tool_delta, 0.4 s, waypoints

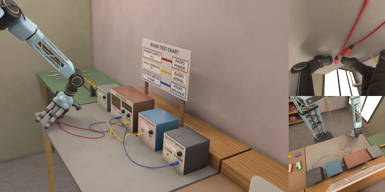R -478 671 1445, -47 88 0, -29 -15 -94, 22, tips 0 -24 157, 30 125 157, 0 22 160, -30 125 157. Camera 680, 1 34 94, 100 -3 0

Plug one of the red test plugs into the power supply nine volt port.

R501502501500500500490t500504501i500500500m500495500r500500500
